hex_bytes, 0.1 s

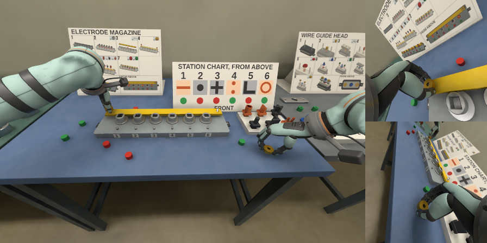R 263 311 241, 0 100 0, -75 0 66, 20, tips 13 23 104, 18 55 105, 4 56 105. L -267 283 399, 0 100 0, 53 0 -85, 20, tips 12 -23 104, 17 -56 105, 2 -55 105. Base. Head -3 18. Camera 340, 1 65 76, 100 -2 0

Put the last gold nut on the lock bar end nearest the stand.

7A9919794801804759EE67FF8137F38008008008067F17FB806802801800800800F0C800800800800800800800800800800800800800800
